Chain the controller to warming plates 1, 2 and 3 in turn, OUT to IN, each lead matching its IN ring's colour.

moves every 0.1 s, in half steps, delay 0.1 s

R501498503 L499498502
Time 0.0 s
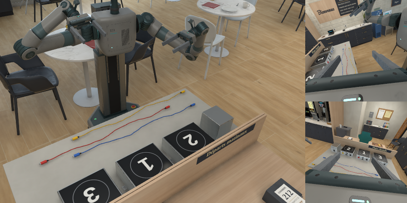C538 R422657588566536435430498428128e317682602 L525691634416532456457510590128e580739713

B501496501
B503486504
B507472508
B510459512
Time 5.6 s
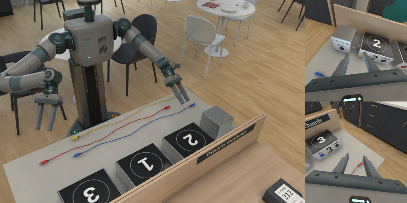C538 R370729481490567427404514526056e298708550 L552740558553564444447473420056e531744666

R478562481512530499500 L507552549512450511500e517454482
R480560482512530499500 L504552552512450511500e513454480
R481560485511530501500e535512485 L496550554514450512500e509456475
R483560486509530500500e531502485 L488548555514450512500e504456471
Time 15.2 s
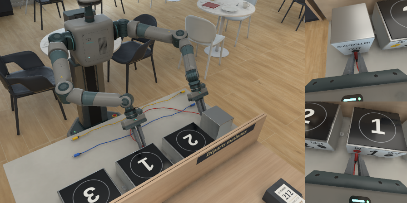C538 R491768494534582454418502442013e385714543 L585769557533583454419500442013e547690669

R511500483 L509496484
R512496482 L506496489
R516496479 L505496491
R514494478
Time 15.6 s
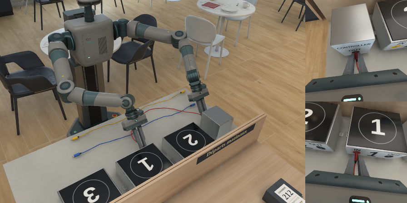C538 R492769492533583455418501442013e388714544 L585769557533583455419500442013e546691668

R513496480 L502496492
R505496491 L500496496
R501494498 L496496498
R497494501 L495496502
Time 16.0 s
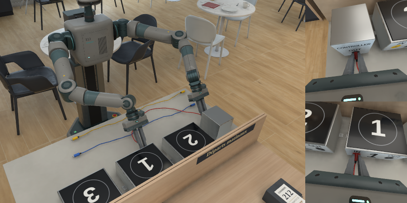C538 R493769491533583456418501442013e389713544 L585769557533583454419500442013e547691668

R495494504 L494496503
L494496503
hold
hold
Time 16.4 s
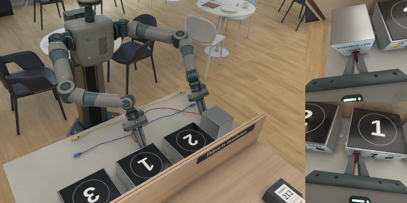C538 R493769491534582454418501442013e387714543 L585769557533582454419500442013e548690670

hold
R498494504500500500540 L494496503500502500540
R498494504500500500540 L494496503500502500540
R496496503500500500525 L494496503500502500540
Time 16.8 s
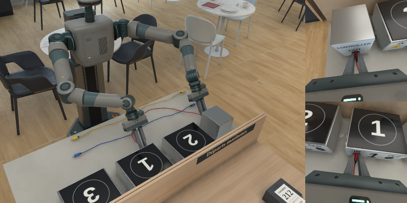C538 R493769491534582454418502442031e386714543 L585769557533582453419500442015e548690670

L498496504500500500510
R497500501 L499498502
hold
R492492507 L493490508
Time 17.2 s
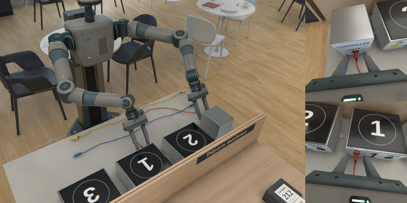C538 R493769492534582454418501442056e386714543 L584769557533582453418500442056e548690670

R479478514500502500500 L488476518500498500500
R465466520500510500500 L485464533500490500500
R451462524500522500500 L483460543500480500500
R435464524500534500500 L480464555500466500500
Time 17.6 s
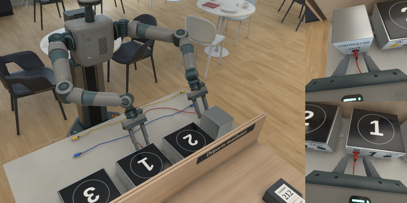C538 R490766493533582453417501444056e383713542 L583766560534582454420500440056e549687674

R418468526500542500500 L476468569500456500500e506468519
R401472528500548500500 L474470582500450500500
R384474530500552500500 L471472591500448500500
R373480534499552502500 L468476601500448500500
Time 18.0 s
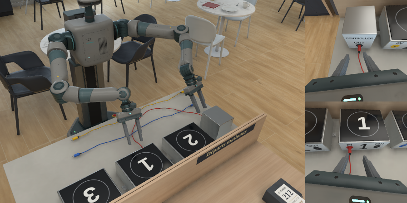C538 R479761497524582448408502461056e378712540 L580762569542582461433500426056e550683678

R363482535499552502500 L467482607500448500500
R356488536501552503500e438496489 L465486611502448501500e505484525
R350490538501554503500e432474486 L465490615502446501500e505486525
R346494537501554503500e430448483 L464494617502446501500e505488521
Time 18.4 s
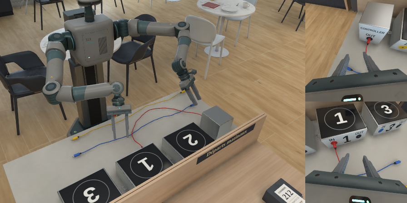C538 R459758502508582443401502488056e368712538 L575758585551582474456499410056e552680684

R344498536501554503500e427430483 L463498619503446499500
R346504537502554501500e428422486 L463502619503446499500
R349508537502554501500e432424491 L464506617502446501500
R354512535504554502500e439422495 L464512613502446501500
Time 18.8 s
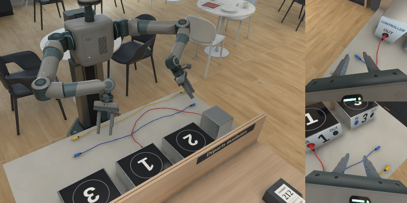C538 R432758508490581443402502520056e353700535 L569758605557582492488499401056e553679690

R358514535504554502500e449422498 L465516606502448501500e502504505
R368518534504556502500e460430499 L467520600502448501500e502516505
R379522530502556501500e467448503 L470524593502446501500
R394526529502554501500e476464503 L474526582502446501500
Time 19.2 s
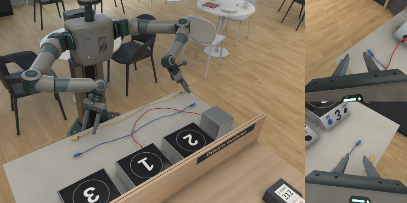C538 R411760512474582449412502547056e345689535 L564761622557582509516499401056e553680693

R407530525501554503500e483482502 L475530571502446501500
R427532522501550503500 L479530557502450501500
R446532516502546501500 L482532542502454501500
R466526513502538501500 L489528528500462500500
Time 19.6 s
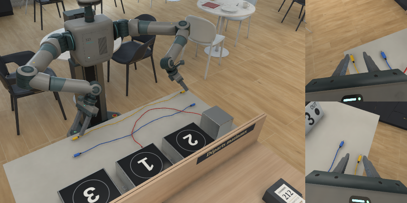C538 R397765516460582458429501570056e342687535 L560766633551582525544500410056e554685692

R480522507502530501500 L493522517500472500500
R490514506502520501500 L495514509500482500500
L497506505500490500500
R498502504500504500500
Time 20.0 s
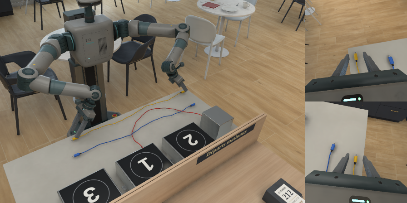C538 R394769517454582466440500580056e343689535 L559769635547582532556500417056e553687690

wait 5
R497500501
hold
hold
R499510502500498500467 L498510504500500500467
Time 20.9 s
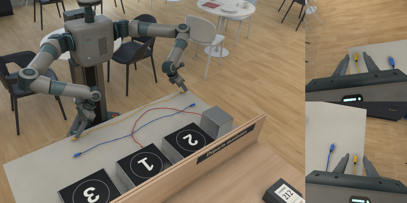C538 R394769517453582467442500581056e343690535 L559769635547582533558500419056e553687690

R499522502 L499522506
R501534503500496500500 L500534509
R502538501 L501538507
R502534501 L500532504
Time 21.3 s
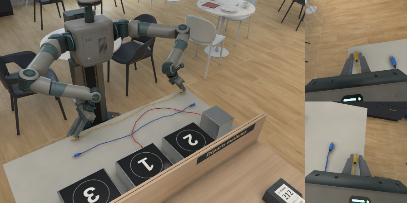C538 R394773517454582466441500581023e343692535 L559773636546582533558500419023e553690690

R499524502 L499524502
R499514502
hold
hold
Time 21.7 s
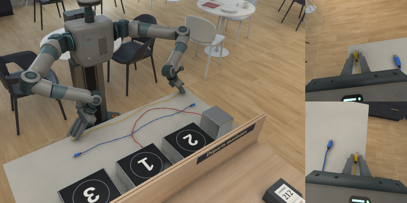C538 R394777517454582466440500580023e344694535 L559777636546582533558500419023e553691689

R499498502500500500477 L499498502500500500477
hold
hold
hold
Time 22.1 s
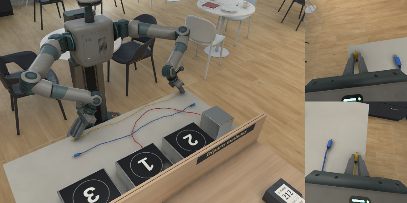C538 R394777517454582466440500580013e344694535 L559777636546582533558500419014e553691689

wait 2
R507484490 L502484492
R516470479500498500500 L507470483500502500500
R529456463498488499500 L511456467500512500500
R536452454498476499500 L513452455500524500500
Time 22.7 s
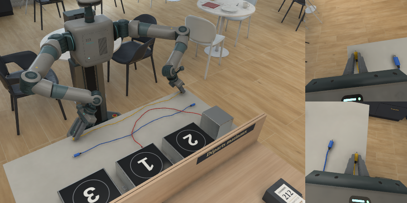C538 R395775515454582466440500580013e345693535 L560775635546582533558500418013e553690688

R547448446498464499500 L512450440498536499500
R556448442500458500500e521462500 L508448427498544499500e491464475
R567448439500454500500 L502448412498548499500
R574452438500452500500 L497452401500550500500
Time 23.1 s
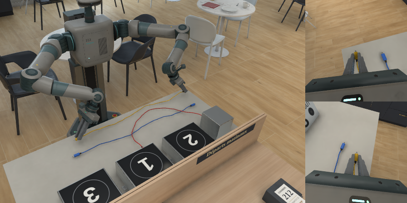C538 R402768508460582459429500570013e347689535 L562768627551582525544500410013e553686687

R579458438498450499500 L489458390500550500500
R581464442498450499500 L482464381498550499500
R584470445498450499500 L474470375498550499500
R585476452498450499500 L470476370498550499500
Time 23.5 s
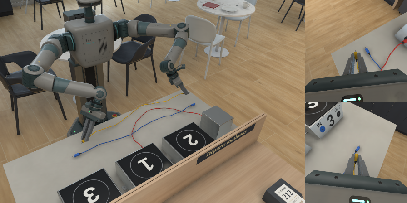C538 R414762498472582450413500549013e350684535 L561761610556582511519500402013e550682680

R584484454498450499500e527492501 L466484368498550499500e471494428
R584490459499450497500e527494501 L461490365498550499500e467496423
R582498462499452497500 L458498366498550499500e466500427
R580502466499452497500 L457504368498550499500
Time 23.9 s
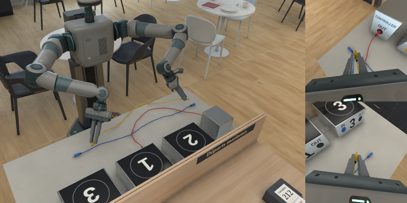C538 R430759490488582444402500520013e355682535 L556759586557582494488500401013e545680666

R575508470498452499500 L460510372498550499500
R574512472498450499500 L463514375498550499500
R571518474500450500500 L467518384499550502500
R566522474500450500500 L470520391499550502500
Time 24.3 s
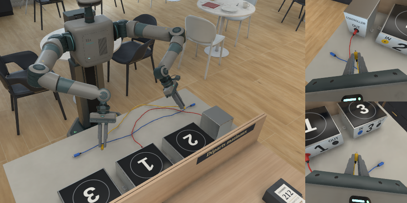C538 R441760485501582442400500497013e357683535 L550760568554582481465501406013e541681659

R561522476500452500500 L476524401497550501500
R556522476499452497500 L483526409498550499500e482526470
R550522475499452497500 L491524420498550499500e487526477
R544522474499452497500 L496522432498550499500e491522484
